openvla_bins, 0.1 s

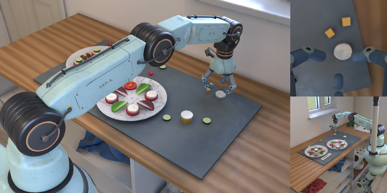R 291 -35 1275, 3 77 63, 100 -3 -1, 48, tips 0 -32 133, 28 16 134, -28 16 133. Base. Camera 829, -2 -78 -63

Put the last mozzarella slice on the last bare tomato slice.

129 129 129 128 130 130 86 128 128 128 128 128 128 128 128 128 128 128 128
